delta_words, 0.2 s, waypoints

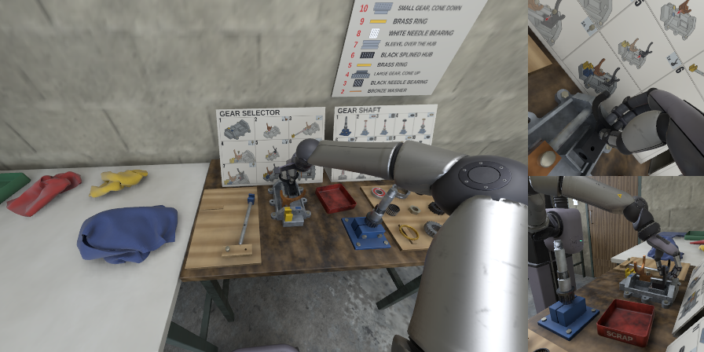R 98 440 472, 2 100 -5, -12 5 99, 8, tips 14 32 104, 18 53 103, 3 52 106, -11 61 102. Base. Camera 519, 0 67 75, 100 0 0

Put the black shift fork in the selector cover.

R left 10 up 43 near 10 ccw 7 open 16t499490501i500508501m500507499r500504500 B500500500
